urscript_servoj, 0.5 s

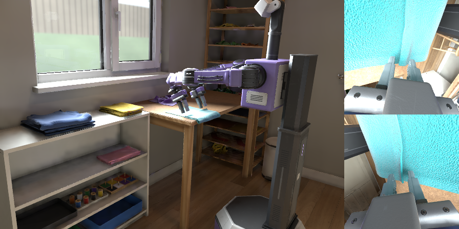R joints 92 14 69 57 -16 -120 -9, 515 -94 821, -51 1 -86, 86 -1 -51, 28. L joints 86 17 81 58 -23 -129 -4, 518 111 821, -50 1 -87, -87 2 50, 29. Torso joints 672. Base. Camera -465 1518 1243, 59 -77 -25, -79 -62 3
servoj([1.6068, 0.2389, 1.2020, 1.0003, -0.2787, -2.0873, -0.1566]) # right
rq_move(180) # right
servoj([1.4979, 0.3003, 1.4214, 1.0189, -0.4056, -2.2433, -0.0641]) # left
rq_move(178) # left
set_torso([0.672])
set_base([0.000, 0.000, 0.0000])

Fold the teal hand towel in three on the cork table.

servoj([1.6271, 0.2122, 1.2102, 0.9266, -0.3549, -2.0437, -0.2242]) # right
rq_move(150) # right
servoj([1.5164, 0.2537, 1.4409, 0.9213, -0.4939, -2.1992, -0.1468]) # left
rq_move(148) # left
set_base([0.000, 0.000, 0.0005])
